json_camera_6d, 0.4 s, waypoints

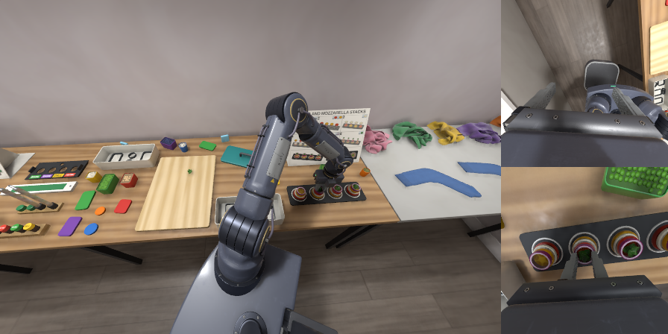R 338 101 804, 0 61 79, 100 -1 2, 26. L -434 332 89, 0 62 79, 34 -74 58, 110. Base. Head -70 52. Camera 1523, 0 -62 -79
{"right": {"position": [0.338, 0.101, 0.804], "rotation": [-0.020, -0.789, 0.614, 1.000, -0.013, 0.016], "gripper": 0.026}, "left": {"position": [-0.434, 0.332, 0.089], "rotation": [-0.940, -0.267, 0.210, 0.340, -0.741, 0.579], "gripper": 0.110}, "base": [0.000, 0.000, 0.000], "head": [-1.224, 0.907]}

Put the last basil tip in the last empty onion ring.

{"right": {"position": [0.337, 0.097, 0.802], "rotation": [-0.020, -0.790, 0.613, 1.000, -0.014, 0.015], "gripper": 0.040}, "left": {"position": [-0.434, 0.332, 0.089], "rotation": [-0.940, -0.267, 0.210, 0.340, -0.741, 0.579], "gripper": 0.110}, "base": [0.000, 0.000, 0.000], "head": [-1.222, 0.906]}
